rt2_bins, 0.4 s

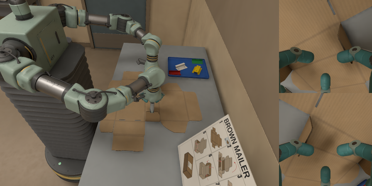R 584 -82 93, -1 18 -98, -7 98 18, 43, tips 0 -30 133, 25 14 132, -25 15 132. L 573 80 94, 1 -18 -98, -6 98 -18, 43, tips 0 30 133, 26 -15 132, -26 -15 133. Base. Camera 582 -693 802, -7 70 -72, 99 10 0

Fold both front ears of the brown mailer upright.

0 51 77 123 122 129 128 177 128 128 128 128 128 128 128 128 128 45 167 123 133 128 128 177 128 128 128 128 128 128 128 128 128 128 128 128
